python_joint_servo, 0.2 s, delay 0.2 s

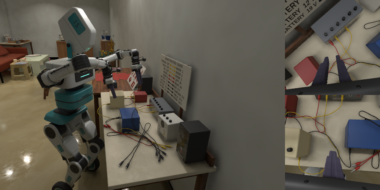R joints 116 6 -99 112 99 -66 77, 338 89 185, 17 21 -96, 48 -87 -10, 0. L joints 123 71 -105 113 96 -89 41, 452 344 238, 26 0 -96, 0 -100 0, 23. Torso joints 321. Base. Camera 953 -1030 696, -31 88 -36, 94 34 4
right.servo_j([2.026, 0.109, -1.719, 1.953, 1.736, -1.160, 1.343])
right.gripper.move(0.000)
left.servo_j([2.149, 1.235, -1.839, 1.973, 1.675, -1.556, 0.722])
left.gripper.move(0.023)
torso.move(0.321)
base.move(0.000, 0.000, 0.000)

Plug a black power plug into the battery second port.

right.servo_j([1.997, 0.149, -1.824, 2.058, 1.695, -1.159, 1.280])
left.servo_j([2.149, 1.234, -1.839, 1.972, 1.675, -1.557, 0.722])
